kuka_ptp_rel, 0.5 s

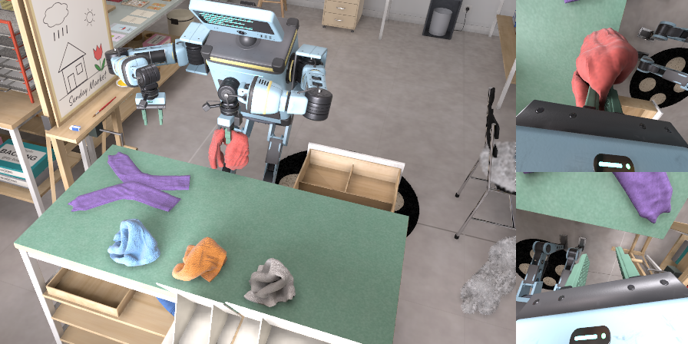R joints 105 63 -67 125 92 -103 36, 411 -292 952, -1 0 -100, 42 -91 0, 49. L joints 126 23 -86 104 98 -95 -9, 458 56 985, 1 1 -100, -100 1 -1, 10. Torso joints 388. Base. Camera 1834 601 2019, -74 -23 -63, -32 95 4

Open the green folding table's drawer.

R: PTP_REL {A1 0.02, A2 0.04, A3 0.03, A4 0.12, A5 0.04, A6 -0.01, A7 0.09}
L: PTP_REL {A1 0.03, A2 0.05, A3 0.02, A4 0.14, A5 0.02, A6 0.00, A7 0.09}
L: GRIP(5.5)
SET_base({forward 17.0, left -2.4, turn_left -0.01})
